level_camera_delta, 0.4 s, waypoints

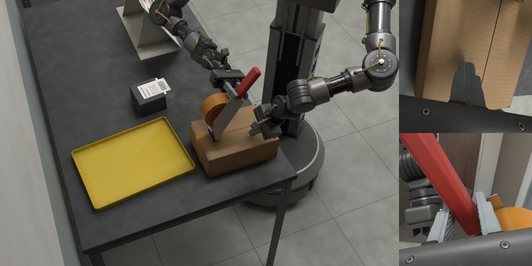R 110 1108 1084, 39 -9 -92, -88 -33 -34, 29. L 162 1265 1060, -42 87 25, -30 -40 87, 0. Base. Camera 1397, -1 77 64, 100 2 0

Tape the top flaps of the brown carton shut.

R552505519502500497471 L503520474523502503501 B500500500
